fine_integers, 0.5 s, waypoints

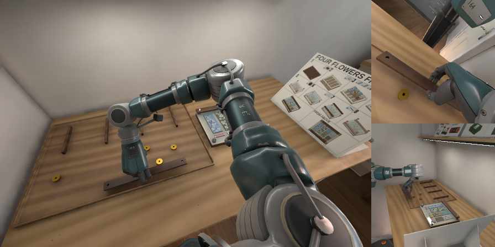R 393 -86 47, -1 -1 -100, -94 35 0, 24, tips 15 28 124, 24 66 125, 7 67 125, -10 41 58, -21 40 52. Base. Head -38 46. Camera 117 -52 550, 54 -42 -72, -61 -79 0
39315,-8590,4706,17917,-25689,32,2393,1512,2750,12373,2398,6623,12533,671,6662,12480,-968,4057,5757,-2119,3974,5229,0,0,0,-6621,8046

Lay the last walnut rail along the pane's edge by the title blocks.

37868,-15292,10678,11256,-29245,-22,926,1599,3693,12143,2332,6119,12414,571,6262,12280,-1061,4230,5583,-2119,4074,5129,13,2,1,-6615,8045
